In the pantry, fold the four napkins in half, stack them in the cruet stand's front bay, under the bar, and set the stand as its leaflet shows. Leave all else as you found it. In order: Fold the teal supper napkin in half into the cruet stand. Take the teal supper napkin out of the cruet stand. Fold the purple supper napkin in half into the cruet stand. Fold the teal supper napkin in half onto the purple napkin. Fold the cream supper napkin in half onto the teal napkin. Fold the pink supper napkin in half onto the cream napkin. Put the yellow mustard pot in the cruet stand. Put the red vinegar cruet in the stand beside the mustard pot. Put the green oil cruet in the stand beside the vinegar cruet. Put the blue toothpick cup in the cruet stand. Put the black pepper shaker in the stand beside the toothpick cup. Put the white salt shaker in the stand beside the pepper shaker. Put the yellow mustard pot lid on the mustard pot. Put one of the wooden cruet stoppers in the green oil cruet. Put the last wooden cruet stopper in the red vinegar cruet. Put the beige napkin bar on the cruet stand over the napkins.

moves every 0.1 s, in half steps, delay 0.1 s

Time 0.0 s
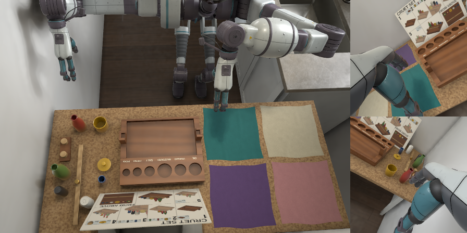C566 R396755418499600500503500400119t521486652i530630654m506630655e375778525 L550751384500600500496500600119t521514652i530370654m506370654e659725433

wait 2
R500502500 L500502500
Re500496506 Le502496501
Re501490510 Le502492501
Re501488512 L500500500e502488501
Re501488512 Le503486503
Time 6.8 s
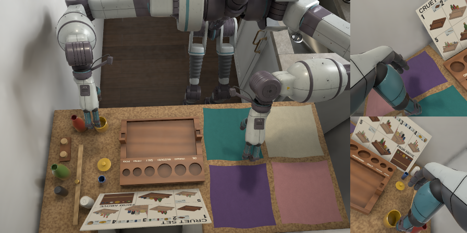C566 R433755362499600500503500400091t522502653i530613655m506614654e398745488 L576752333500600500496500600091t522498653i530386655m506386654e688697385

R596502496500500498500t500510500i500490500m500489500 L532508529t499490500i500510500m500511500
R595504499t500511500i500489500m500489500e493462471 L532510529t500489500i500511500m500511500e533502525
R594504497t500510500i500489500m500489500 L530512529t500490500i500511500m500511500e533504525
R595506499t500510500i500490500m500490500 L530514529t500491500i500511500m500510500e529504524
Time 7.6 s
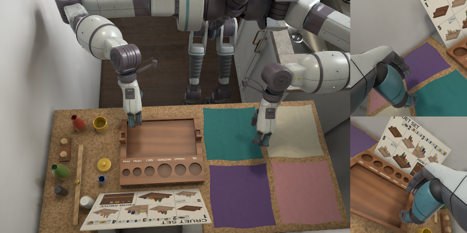C566 R473757361500600501503501400052t522521653i530594655m506594654e395726471 L588758345500600499497501600052t521479653i530406655m506406654e702700395

R595506499t500501500i500499500 L527520526t501493499i500506499m500503499
R595508499 L527524524t500499500i500501500m500501500
R594508497i500502500 L523526525i500498500m500499500
R595508499e527426411 L523528525
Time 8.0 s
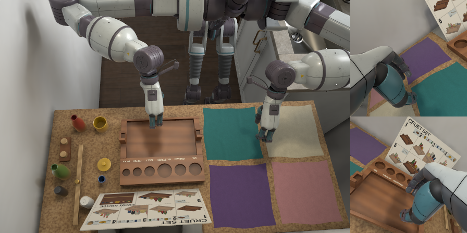C566 R493759360500600500503500400050t521522653i530593655m506593654e397710454 L594763351500600499497501600048t521476653i530408655m506408654e707704399

R595508499e532430407 L520530524
R595512499 L518534522
R592512497 L514536521e514514513
R592514497 L511540518e509512510
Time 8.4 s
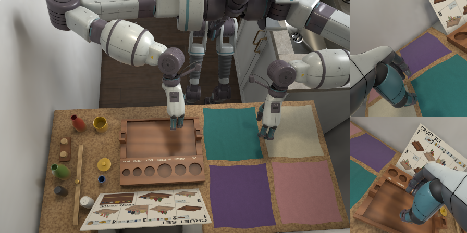C566 R513761360500600500503500400051t521522653i530593654m506593654e406695434 L598770356500600500497500600050t521477653i530407655m506407654e711707403

R593514499 L508540515
R593516499e577442398 L505538513
R591526500e580462399 L505546513
R588528498e585472402 L505542511
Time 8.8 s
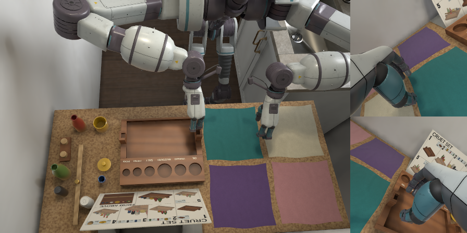C566 R533765360500600500503500400051t521522653i530593654m506593654e421683412 L599778359500600500497500600050t521477653i530407655m506407654e712712404

R584536497e586476408 L504542509
R566556500e574504417 L502544508
R546574501500502500500e556526428 L502544508
R527588501e540546438 L501542506
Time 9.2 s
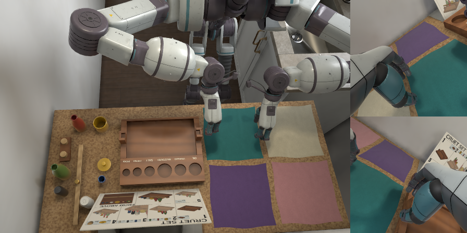C566 R547776360499600500502500400051t521522653i530593654m506593654e437682394 L600787360500600500497500600050t521477653i530407655m506407654e713717404

R515592500e531548451 L501542504
R508578500e516546465 L500536502
R504562501 L500530502
R500542502 L500518500
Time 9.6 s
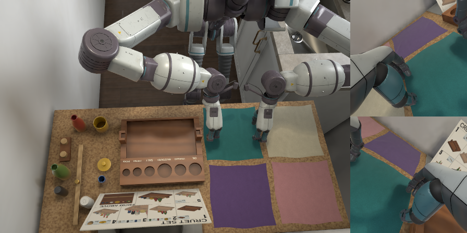C566 R550793360500600500502500400051t521522653i530593654m506593654e442692386 L600795361500600500497500600050t521477653i530407655m506407654e713721404

R500528502 L500514502
R500514500
hold
hold
